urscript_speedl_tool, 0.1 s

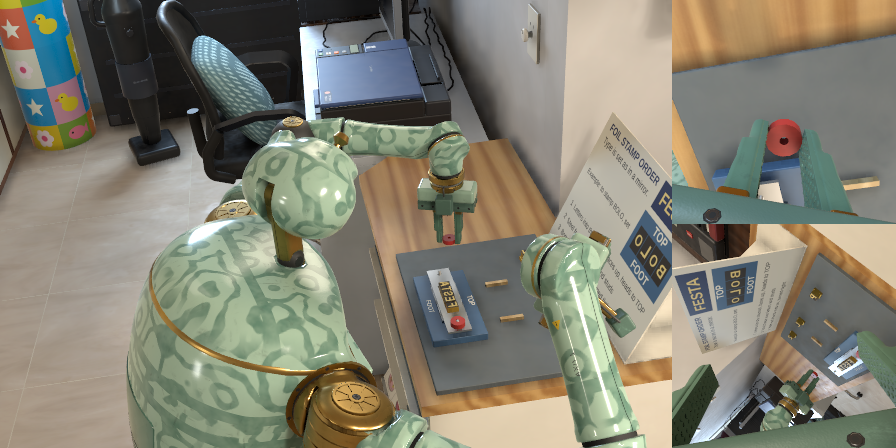R 264 774 987, 30 66 69, -56 71 -44, 110. L 130 1022 1501, 1 100 -1, 96 -1 -28, 26. Camera 1096, -5 54 84, 100 10 0

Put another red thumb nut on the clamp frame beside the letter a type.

speedl(in_tool([0.000, 0.000, 0.000, 0.00, 0.00, 0.00]), a=5) # right
rq_move(0) # right
speedl(in_tool([-0.057, -0.024, -0.058, -0.01, 0.01, -1.63]), a=5) # left
rq_move(253) # left
